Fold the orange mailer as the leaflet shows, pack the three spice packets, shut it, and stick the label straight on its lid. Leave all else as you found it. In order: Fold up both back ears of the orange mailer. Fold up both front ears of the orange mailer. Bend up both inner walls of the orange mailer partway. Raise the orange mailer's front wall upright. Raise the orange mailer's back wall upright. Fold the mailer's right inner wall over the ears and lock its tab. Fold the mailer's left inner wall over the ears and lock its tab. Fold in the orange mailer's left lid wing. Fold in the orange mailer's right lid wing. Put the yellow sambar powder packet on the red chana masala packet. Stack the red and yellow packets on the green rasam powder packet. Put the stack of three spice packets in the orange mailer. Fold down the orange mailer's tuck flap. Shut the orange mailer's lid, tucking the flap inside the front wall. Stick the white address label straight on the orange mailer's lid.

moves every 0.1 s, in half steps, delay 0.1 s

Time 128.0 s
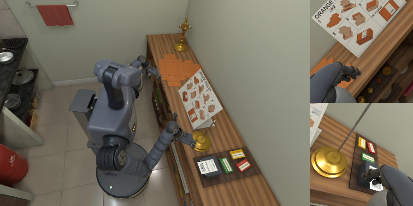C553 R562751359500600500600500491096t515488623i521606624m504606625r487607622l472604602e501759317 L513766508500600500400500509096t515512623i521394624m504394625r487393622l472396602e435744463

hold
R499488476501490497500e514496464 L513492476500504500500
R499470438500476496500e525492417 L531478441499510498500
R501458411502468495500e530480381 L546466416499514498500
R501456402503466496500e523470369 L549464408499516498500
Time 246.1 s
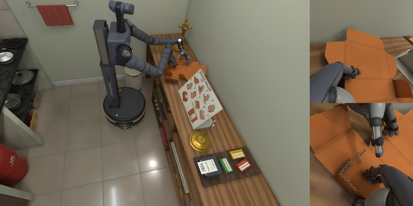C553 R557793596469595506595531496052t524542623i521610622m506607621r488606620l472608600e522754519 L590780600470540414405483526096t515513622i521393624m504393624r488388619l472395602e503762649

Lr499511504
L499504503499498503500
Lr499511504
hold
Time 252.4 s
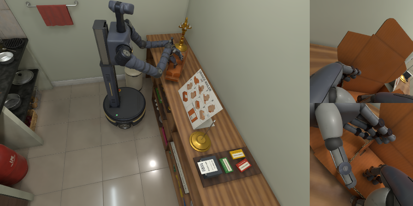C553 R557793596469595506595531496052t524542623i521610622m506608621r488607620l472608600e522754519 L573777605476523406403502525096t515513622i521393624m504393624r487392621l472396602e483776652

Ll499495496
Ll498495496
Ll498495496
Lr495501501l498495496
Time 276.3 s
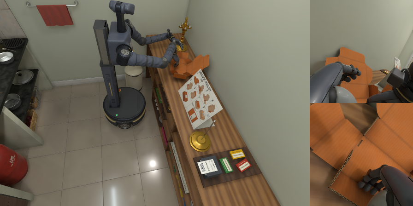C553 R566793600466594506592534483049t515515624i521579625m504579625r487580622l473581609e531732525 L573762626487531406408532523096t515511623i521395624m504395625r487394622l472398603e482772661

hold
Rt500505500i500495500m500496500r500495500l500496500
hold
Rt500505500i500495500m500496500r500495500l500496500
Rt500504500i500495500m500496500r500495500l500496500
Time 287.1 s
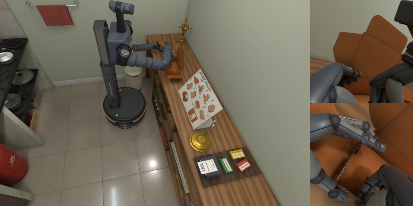C553 R550792599457590494589543512000t515537623i520552624m504553622r487551620l472552609e532733520 L558783612522531408406533488088t518505625i521401626m504403625r489403621l472402606e446787649

Lt497501500i500497499m500497500r499499501l500499499
Lt497505499i500493498m500493500r499494501l501496498
Lt497506498i500491497m500491499r499491500l500493496
Lt497505498r498493500
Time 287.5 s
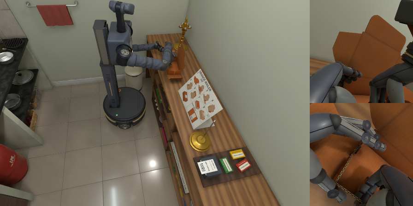C553 R550792599457590494589543512000t515537623i520552624m504553622r487551620l472552609e532733520 L558783612522531408406533488096t516512623i521396625m504395625r490393621l472398603e447787648

Lt498503499r498495500l500496498
Lr497498500
hold
Lt500499500r496502501
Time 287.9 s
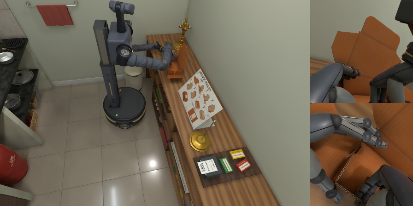C553 R550792599457590494589543512000t515537623i520552624m504553622r487551620l472552609e532733520 L558783612522531408407534488096t515514622i521396625m504393624r489388620l472395602e447787648

Lr496504501
hold
Lr496505501
Lr496505501
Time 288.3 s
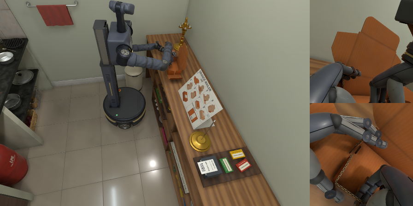C553 R550792599457590494589543512000t515537623i520552624m504553622r487551620l472552609e532733520 L558783612523531408407534489096t515513622i521396625m504393624r488390620l472394601e447787648

Lr496505502
L498506501
Rt502525490i499481491m501493497r501496498 L496506500r497504502
L493506499
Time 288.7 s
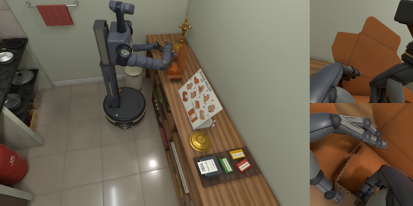C553 R550792599457590494589543512000t515537623i520552624m504553622r488550620l472552609e532733520 L557783612523531408407534489096t515513622i521396625m504393624r487391621l472394601e446787648

L495506498r497504501
Ri498484492 L497506499
hold
hold
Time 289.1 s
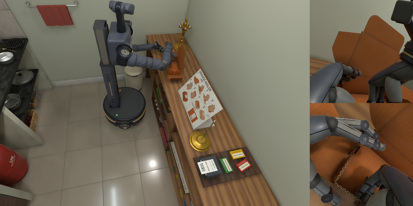C553 R550792599457590494589543512000t514537623i518551624m504552622r488550620l472552609e532733520 L556783612523531408407534488096t515513622i521396625m504393624r487393621l472394601e445787648

Rt502526489i500481490r500497498 Lr498503501
hold
hold
Ri498484492r501498499 Lr498502501
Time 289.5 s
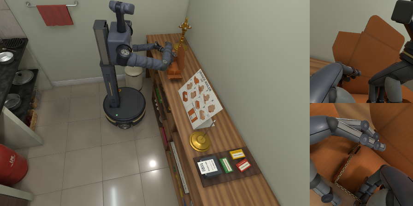C553 R550792599457590494589543512000t515537623i522551624m504552622r487550619l472552609e532733519 L556783611523531408407534488096t515513622i521396625m504393624r487393621l472394601e445787648

Lt502491502
Lt502490502
Ri497485493
hold
hold
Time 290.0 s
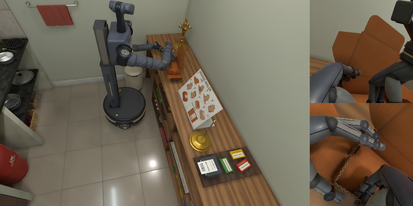C553 R550792599457590494589543512000t515537623i521552624m504552622r488550619l472552609e532733520 L556783611523531408407534488094t516503624i521395625m504393624r487392621l472394601e445787648

Ri499482491m500493496
hold
hold
hold
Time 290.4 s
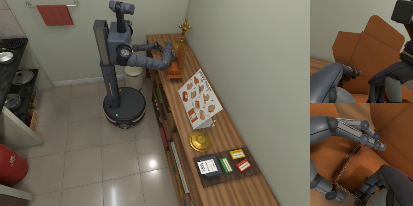C553 R550792599457590494589543512000t515537623i522552625m504552622r488550619l472552609e532733520 L556783611523531408407534488094t517503624i521395624m504393624r487392621l472394601e445787648

Ri498484492
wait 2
Rt501515495i500490496m501496498r500499499
Rt500501500i501498500m500499500r500499500
Rt500499500i501501500m500501500r500501500l500502500
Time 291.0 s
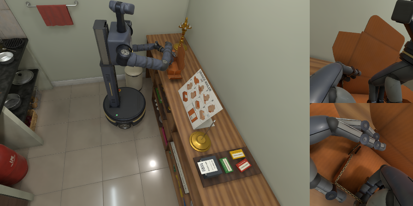C553 R550792599457590494589543512001t515537623i520552625m504553622r488550619l472552609e532733520 L556783611523531408407534488094t517503624i521395624m504393624r487392621l472394601e445787648

Rt500498500i501502500m500503500r500503500l500503500
Rt500498499i501504499m500505500r500504500l500505500
Rt500494500i501512500m500509501r500509501l499509500
Rt500483500i500521500m500517502r500521502l500522500
